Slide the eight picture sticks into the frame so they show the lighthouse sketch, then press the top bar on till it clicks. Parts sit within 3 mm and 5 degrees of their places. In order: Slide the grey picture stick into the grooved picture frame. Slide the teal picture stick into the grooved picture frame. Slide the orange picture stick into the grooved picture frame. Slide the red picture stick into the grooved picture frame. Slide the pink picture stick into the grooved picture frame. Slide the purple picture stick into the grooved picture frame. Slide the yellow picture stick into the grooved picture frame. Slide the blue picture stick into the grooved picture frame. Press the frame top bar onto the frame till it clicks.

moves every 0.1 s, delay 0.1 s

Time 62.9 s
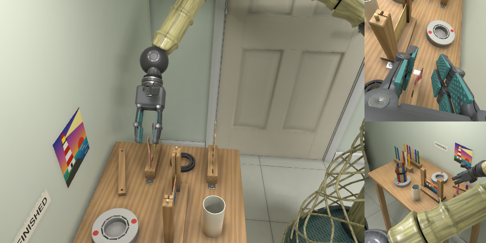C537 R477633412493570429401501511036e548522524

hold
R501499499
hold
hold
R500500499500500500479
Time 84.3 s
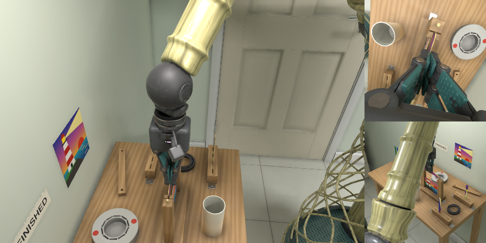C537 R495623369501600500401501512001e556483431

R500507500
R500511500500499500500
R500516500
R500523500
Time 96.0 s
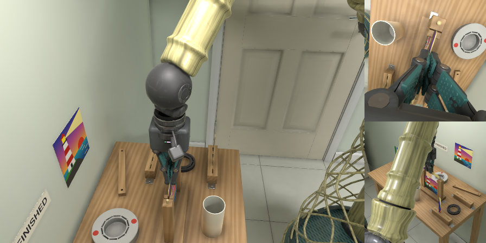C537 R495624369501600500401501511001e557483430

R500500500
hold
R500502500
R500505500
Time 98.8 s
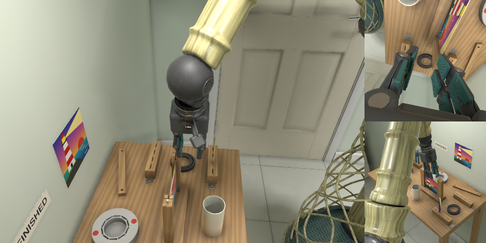C537 R507617387504595530401501511036e568474422

R525502536519500498500e517499470
R525503536519500498500e516502469
R525506536519500498500e514507468
R525510536519500498500e511512467
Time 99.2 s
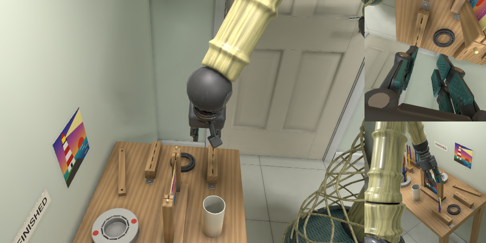C537 R518618403507584554401500511036e576473410

R520523528515500498500e501521468
R514535520511500498500e492529469
R508535510506500499500e489527477
R502525503e491519487
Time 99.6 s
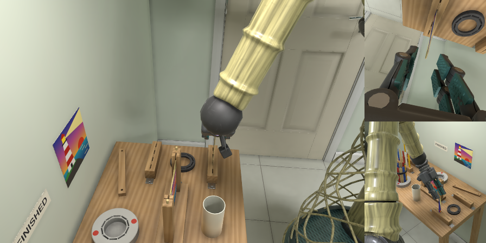C537 R526629414509572569401501511036e576481397

R501512500e495510495
R501504500e498503499
hold
hold
R500500500500500500479
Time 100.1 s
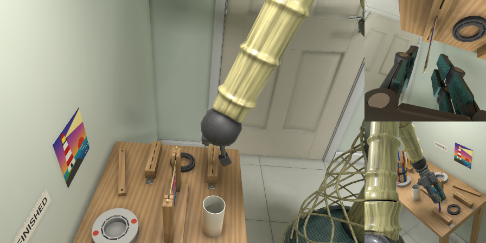C537 R526634414509571570401501511036e574486394

R500500500500500500464
hold
R500500500
R500500500
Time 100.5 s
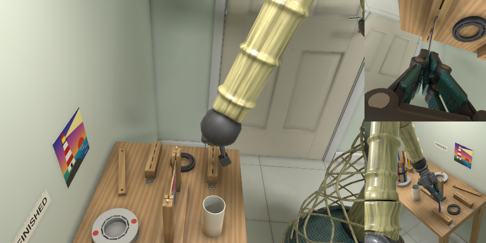C537 R526634414509571570401501511001e574486394

R500498500
R500489500
R500477500
R500465500e515476512
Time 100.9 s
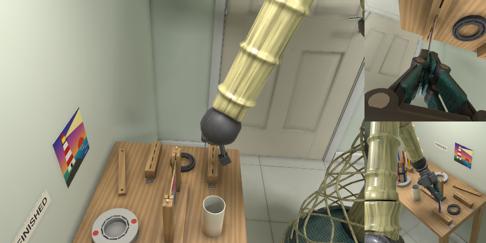C537 R526633414509571570401501511001e575485394

R500456500e518472516
R500450500e522469518
R500447501e524469520
R500444501500500500500e525469522
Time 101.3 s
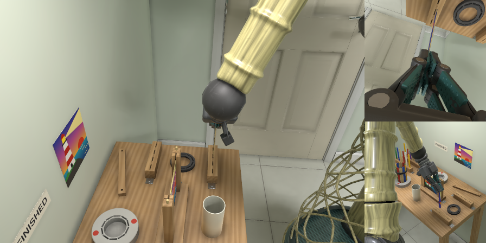C537 R526615414508572569401501511001e583473400

R499448501498500500500e523471525
R495463503492500501500e513474536
R490479505485500501500
R488493507482500501500
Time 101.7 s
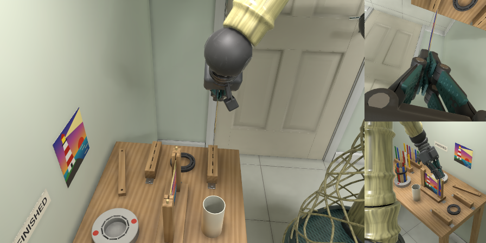C537 R525593414507576565401500511001e593459413

R488500506481501502500
R489504504480501502500
R489505504480500502500e488494557
R489507505480500502500e487497559
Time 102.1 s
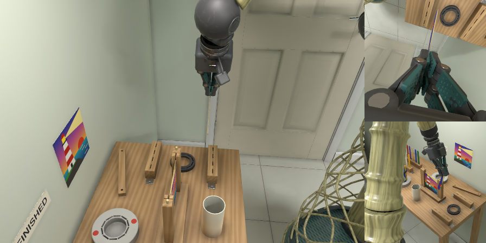C537 R520592417506591541401501512001e590453435

R488508504480500502500e486501559
R488510502481500503500e485506558
R489511501481500503500e484510559
R489512501481500502500e484515559
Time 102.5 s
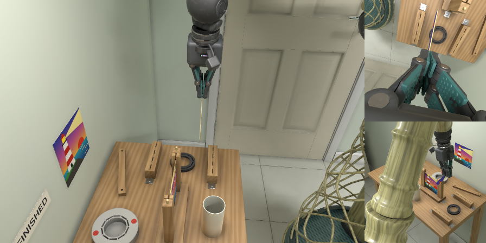C537 R515596418502599513401501511001e584454460

R488513500480500502500e482520560
R488515499480500502500
R488516497480500502500
R489518495480500502500
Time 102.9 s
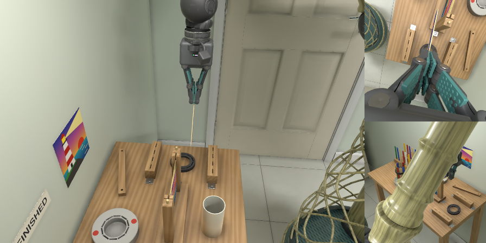C537 R510602418499599484401501511001e576462486

R488518494480500502500
R488519492481500502500
R488520490480500502500e479558559
R488520488480500502500e480567558
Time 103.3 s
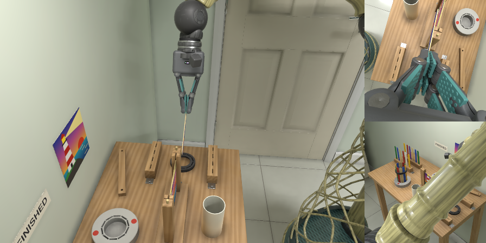C537 R504610416496590456401501511001e567480510

R488521488480500502500
R490523490484500502500
R493523492489500502500
R497520494494500501500
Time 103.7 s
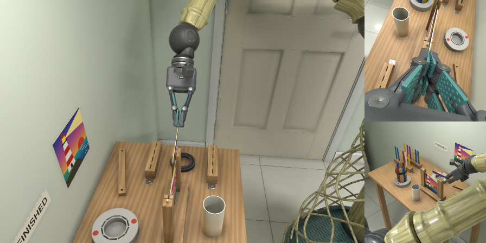C537 R499620411493575434401501511001e559508531

R500516497
R501509499
R501503499500500500538
hold
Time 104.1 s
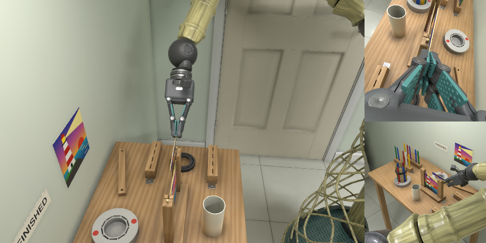C537 R498626410492570429401501511001e557518534

hold
hold
hold
hold
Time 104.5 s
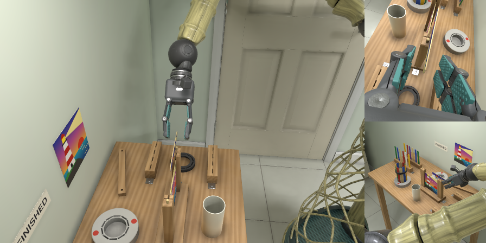C537 R498627410493571430401501511044e556518534

R500499499501500500500
R500499494506500499500
R499498488512500499500
R499497484515500499500e491452442
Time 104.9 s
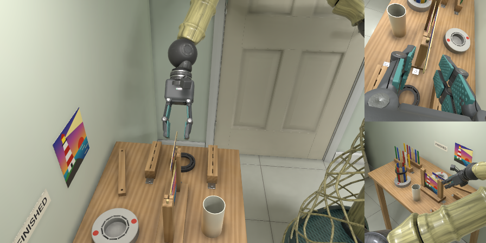C537 R498627410493573432401501511044e555514530

R499497483517500499500e494454436
R499497484518500498500
R498498484518500498500
R497498482518500499500
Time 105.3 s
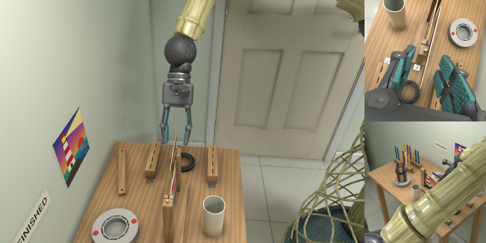C537 R497626403496587451401501511044e552494502

R499498480519500499500
R499498480519500498500
R499498480519500498500
R498499482518500498500e508491431
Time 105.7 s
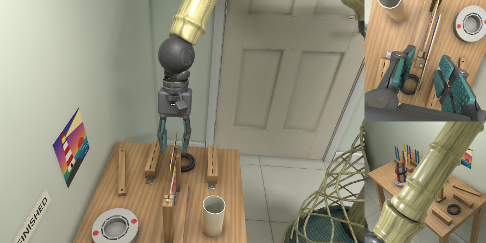C537 R496625395498597477401501511044e554481468

R499499484516500499500e507497444
R499499488510500499500e506500461
R500499495504500500500e503500482
R500499500501500500500
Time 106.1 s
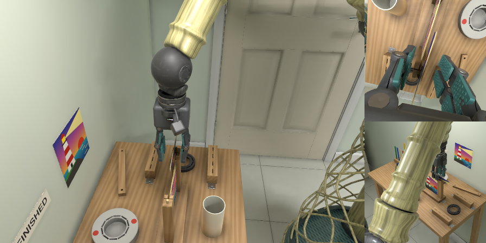C537 R495624388501600499401501511044e557479443

hold
hold
R501500499500500500460
R501500500500500500460
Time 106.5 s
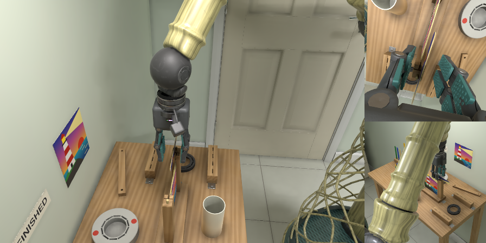C537 R495624388501600500401501511044e557478443

R500500500500500500460
R500500500500500500474
hold
hold
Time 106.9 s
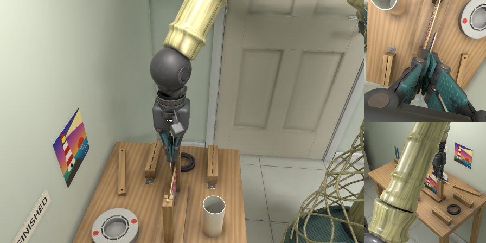C537 R495624388501600500401501511001e557478442

R500496499
R500489497
R500487487
R500491473
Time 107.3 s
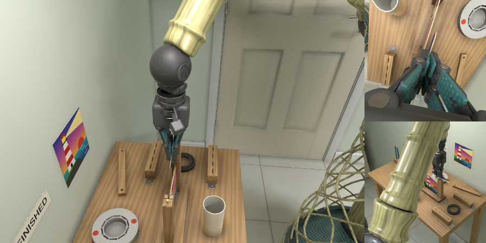C537 R495621387501600500401501511001e558477443

R500497463e500507477
R499500460e498510476
R500504469e497510480
R500509483
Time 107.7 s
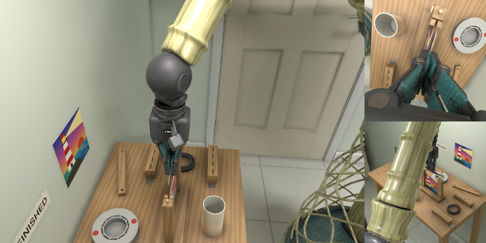C537 R495620372501600501401501511001e558480434

R500510494
hold
hold
R501499500
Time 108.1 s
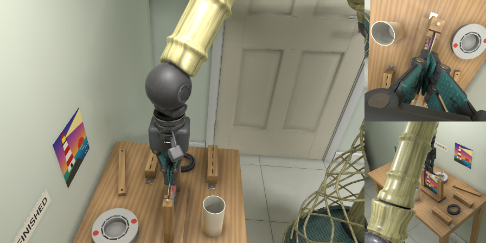C537 R494623369501600500401501512001e557482430

hold
hold
R500502500
R500505500
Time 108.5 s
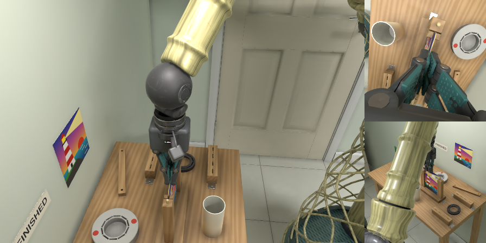C537 R495623369501600500401501511001e557482430

R500508500
R500510500
R501510500
R501510500
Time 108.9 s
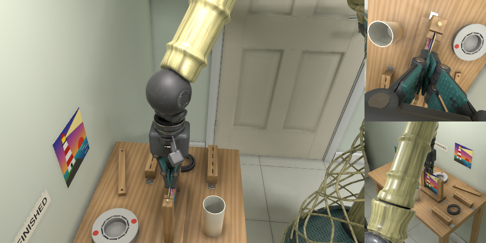C537 R495627369501600500401501511001e556484429

hold
hold
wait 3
R501500500500500500516
hold
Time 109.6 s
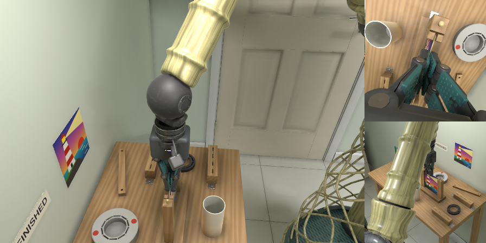C537 R495629369501600500401501512001e555485428

hold
hold
R500494500
R500484500
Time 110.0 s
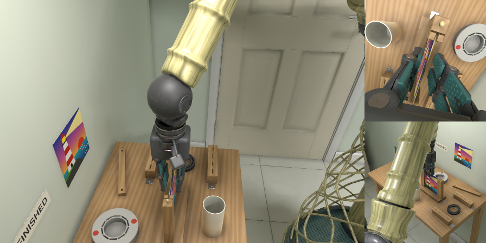C537 R495629369501600500401501512022e555485428

R495474504500499500500e504489514
R486470512500497500500e501490523
R476476522500495500515e496496527
R468489530500494500500e489505528
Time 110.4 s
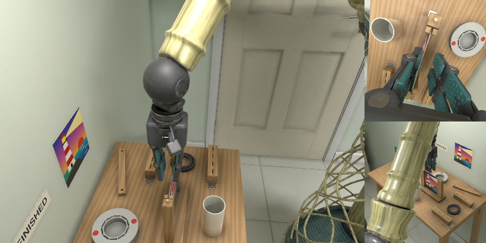C537 R492619371501600500400501509022e557481433

R464499533500494500500e484512528
R463501534500493500500e483515528
R463500534500493500500e484515527
R464500534500493500500e485516525
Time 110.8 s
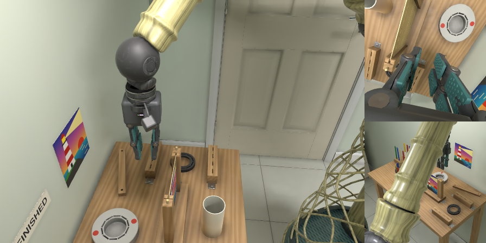C537 R477617386501600500400501500034e551485446

R464501534500494500500e486517523
R463504534500494501500e486519522
R468513529500494501500e485522517
R477528522500495501500e484526509
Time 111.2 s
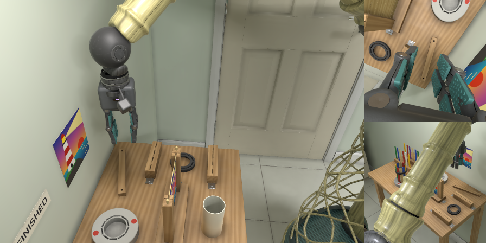C537 R461618401501600499401501490037e544493457

R487541513e484528501
R494548505501499500500e485529495
R499549500e486528492
R501548498500500501500e488527491
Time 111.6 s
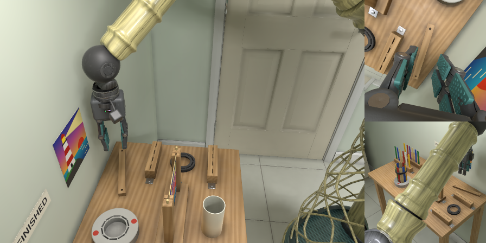C537 R454634408502600500401502485037e537506458

R502542498e490524492
R501531499
R501517500
R501507500
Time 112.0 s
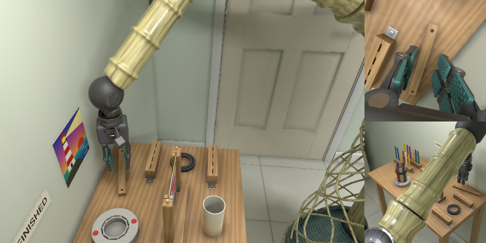C537 R454652408501600500401501485037e533516455

hold
hold
hold
hold
R501499499
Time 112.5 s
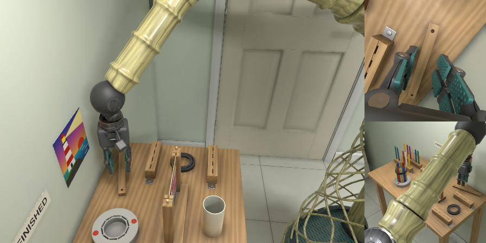C537 R454654408501600500401501485037e532517455

hold
hold
hold
R499507509
R498516518
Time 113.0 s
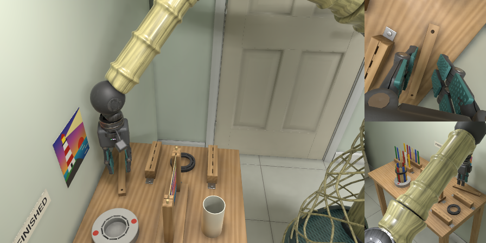C537 R455654408501600500401501485037e532517455

R497522520
R497524517
R499521509500501500500
R500516503e496512502
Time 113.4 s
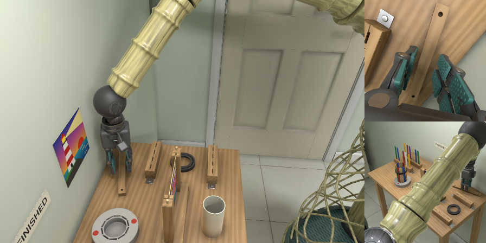C537 R453663415501600500401501485037e530522458

R501509500
R501503500
hold
hold
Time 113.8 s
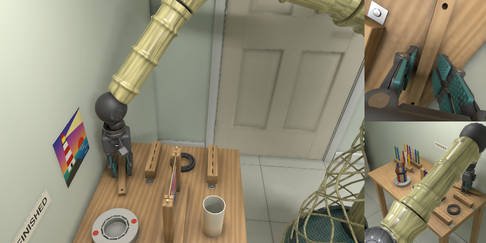C537 R453667416501600500401501486037e529526458

R500499500500500500463
hold
hold
hold
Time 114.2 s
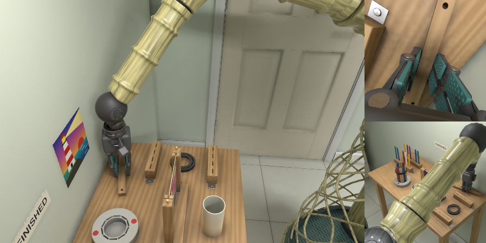C537 R453667416501600500401501486022e529526458

R501498499
R501488499
R500474500
R500459500e509474508
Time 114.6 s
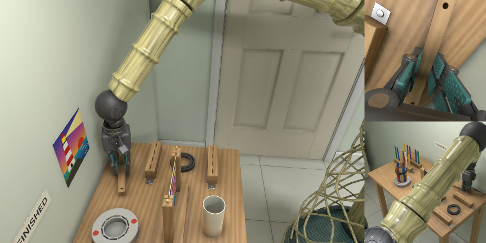C537 R454664416501600500401501486021e530524458

R500449500e512469510
R500444500e514466509
R500444500e514468509
R500444500e515469509
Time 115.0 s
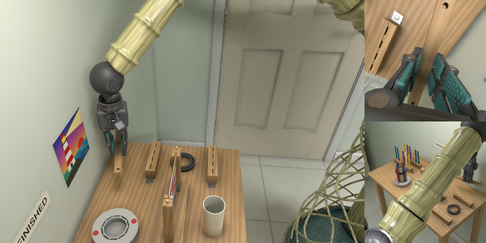C537 R453642416500600499401500486021e535511462

R502448498e515472506
R510456488501501500500e515473499
R521468477501504500500e515474490
R530483466500506500500
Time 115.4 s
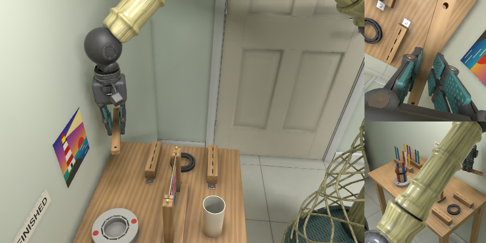C537 R456621413500600500401500487021e542498465

R535493460500506499500
R536498459500506499500
R536499459500507499500e513485472
R537499460500507500500e513486473
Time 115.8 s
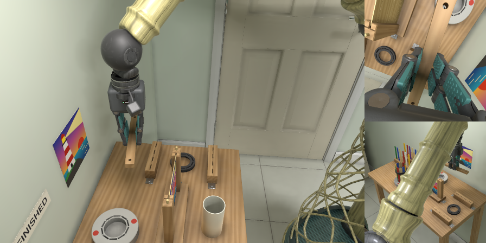C537 R471618396501600500400501497021e548488453

R537498459500507500500e515487471
R537498459499507499500
R534500462500506499500
R524506473500505500500
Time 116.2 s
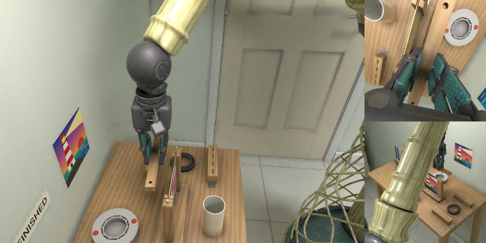C537 R487617378501600500400501508021e555482440

R514511484
R505508494
R501503499
hold
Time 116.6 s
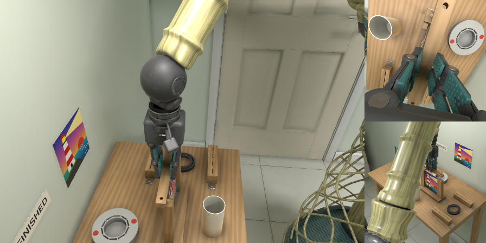C537 R492621372501600500401501511021e557482432

hold
R506500505500501500500e500497506
R511502509
R509504507
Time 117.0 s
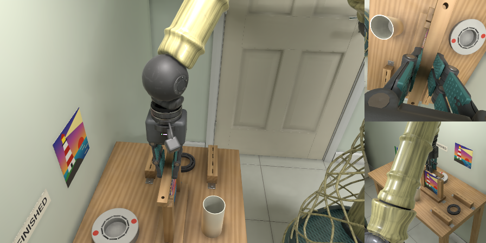C537 R493621373501600500401501512021e557481433

R504506502500500499500
R501509500
R500511500
R500514500
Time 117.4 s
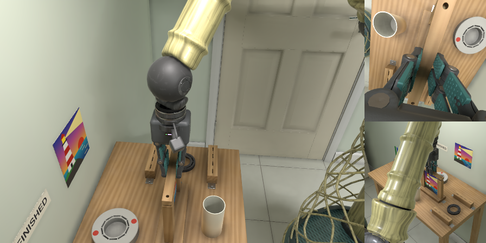C537 R495623374501600500401502512022e557481434

R500512499
R501509499
hold
hold
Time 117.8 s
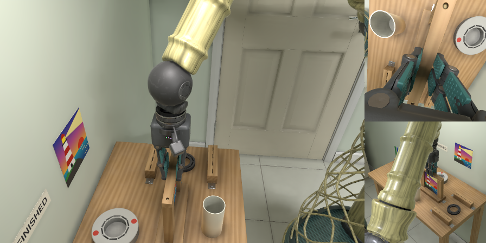C537 R495625374501600500401501512021e556482433

R501506499
R501503499
R501500499
R501497499
hold
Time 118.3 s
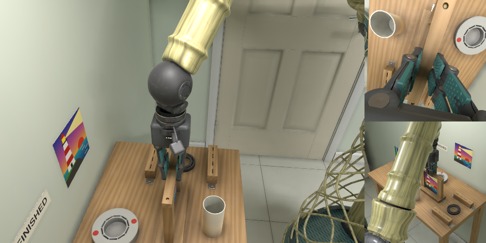C537 R495625374501600500401501512021e557482433

hold
R501497499500500500514
hold
hold
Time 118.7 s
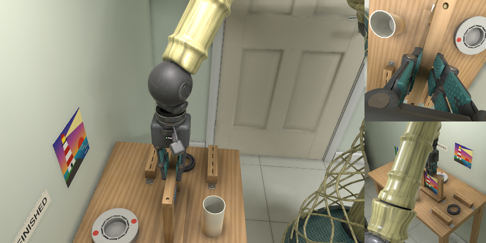C537 R495625374501600500401501512026e557482432

hold
R500494500500500500525
R500482500e504492508
R506469499e511484511
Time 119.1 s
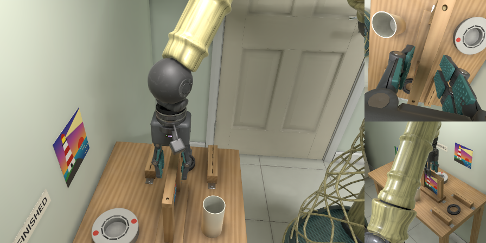C537 R495623374501600500401501512058e557481433

R515460499e520476511
R525458498
R533460496
R532468496
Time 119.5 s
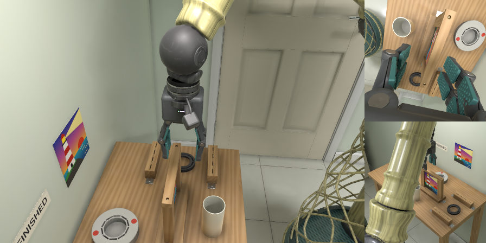C537 R503606373501600499401501512061e566471437

R525477497
R515487499e510490506
R506495499
R501499500
